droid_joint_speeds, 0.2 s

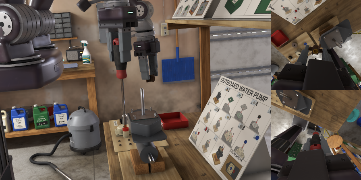R joints 23 1 19 118 0 43 -58, 331 -305 432, -1 0 -100, 58 -82 -1, 32. L joints -28 26 35 77 -1 39 -14, 455 -15 323, 5 -1 -100, -67 -74 -2, 47. Torso joints 991. Base. Camera 267 -1110 533, 12 97 -23, 99 -14 -7

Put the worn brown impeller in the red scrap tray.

[0.00, -0.01, 0.00, 0.01, 0.00, 0.00, 0.00, 0.76, 0.51, 0.02, 0.07, 0.01, -0.07, -0.24, -0.06, 0.60, 0.000, 0.000, 0.000, 0.00]
